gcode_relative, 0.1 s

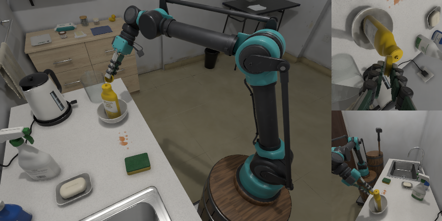R 790 409 236, -12 61 -78, -58 59 55, 13. Camera 46 501 697, 64 -31 -70, -45 -89 -1

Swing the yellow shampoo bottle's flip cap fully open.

G91 G1 X1.6 Y-1.7 Z-2.1 A2.8 B2.6 C0.0 S13.4
